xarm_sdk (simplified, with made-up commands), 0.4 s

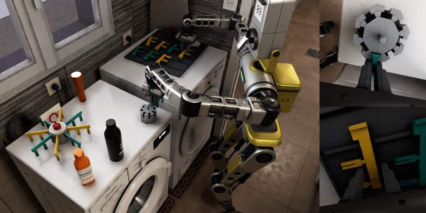R 367 -542 969, 0 0 -100, 90 -44 0, 33. L 516 7 986, 0 0 -100, 88 -48 0, 7. Base. Camera 401 1005 1915, 6 -72 -69, -100 -9 0
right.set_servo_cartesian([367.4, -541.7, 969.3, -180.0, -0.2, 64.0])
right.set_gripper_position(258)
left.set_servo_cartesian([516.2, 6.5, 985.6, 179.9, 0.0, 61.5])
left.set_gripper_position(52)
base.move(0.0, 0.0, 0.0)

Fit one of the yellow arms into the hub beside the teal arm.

right.set_servo_cartesian([367.3, -541.7, 969.5, -180.0, -0.2, 64.0])
left.set_servo_cartesian([516.3, 6.6, 980.8, 179.8, 0.0, 61.6])
left.set_gripper_position(0)
base.move(-0.2, 0.0, 0.0)
